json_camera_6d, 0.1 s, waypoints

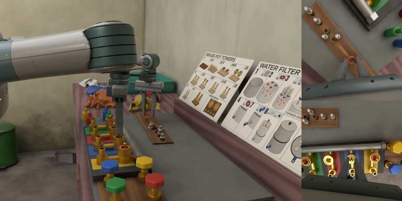R -112 102 979, -4 97 25, 9 25 -96, 20. L -12 68 1341, -4 97 25, -95 -11 28, 33. Base. Camera 1277, 4 -97 -25
{"right": {"position": [-0.112, 0.102, 0.979], "rotation": [0.995, 0.015, 0.094, 0.087, 0.250, -0.964], "gripper": 0.020}, "left": {"position": [-0.012, 0.068, 1.341], "rotation": [-0.294, 0.225, -0.929, -0.955, -0.108, 0.276], "gripper": 0.033}, "base": [0.000, 0.000, 0.000]}

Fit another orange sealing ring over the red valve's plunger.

{"right": {"position": [-0.112, 0.091, 0.967], "rotation": [0.996, 0.013, 0.093, 0.087, 0.252, -0.964], "gripper": 0.020}, "left": {"position": [-0.020, 0.050, 1.319], "rotation": [-0.298, 0.227, -0.927, -0.954, -0.111, 0.280], "gripper": 0.030}, "base": [0.000, 0.000, 0.000]}
